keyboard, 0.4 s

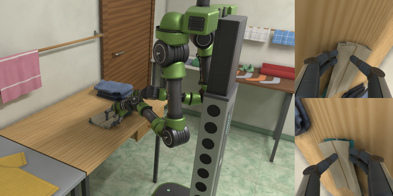R -86 786 1579, -47 85 24, 65 52 -56, 28, tips 0 -23 146, 12 22 147, -12 22 147. L -186 787 1393, -46 85 24, -83 -51 21, 29, tips 0 23 146, 12 -22 147, -12 -22 146. Base. Camera 1631, 2 41 91, 100 -5 0

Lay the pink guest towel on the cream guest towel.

R> d10 r6 s5 z15 thumb 0 -6 0 index 0 6 0 middle 0 6 0 L> d9 r7 s6 z14 thumb 0 6 0 index 0 -6 0 middle 0 -6 0
